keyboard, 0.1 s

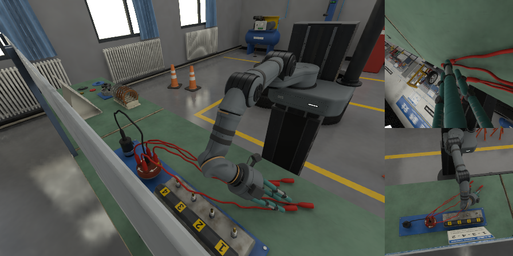R 266 569 345, 79 61 -8, -61 79 5, 32. Base. Camera 619, -4 57 82, 100 7 0

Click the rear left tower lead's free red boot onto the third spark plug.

-
